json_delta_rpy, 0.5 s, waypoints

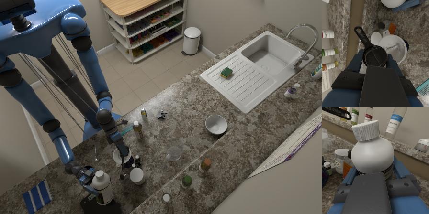R 777 -129 167, 89 45 2, 39 -79 48, 89. L 711 61 254, 64 -8 -76, -76 -12 -63, 67. Base. Camera 1105 78 1215, -43 28 -86, 60 80 -4

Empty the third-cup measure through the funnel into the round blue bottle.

{"right": {"position": {"x": -0.8, "y": -0.1, "z": 1.3}, "rotation": {"roll": -0.3, "pitch": -0.1, "yaw": 0.5}, "grip": 0.88}, "left": {"position": {"x": -5.9, "y": -9.4, "z": -0.2}, "rotation": {"roll": 16.2, "pitch": -8.8, "yaw": -1.3}, "grip": 0.70}}
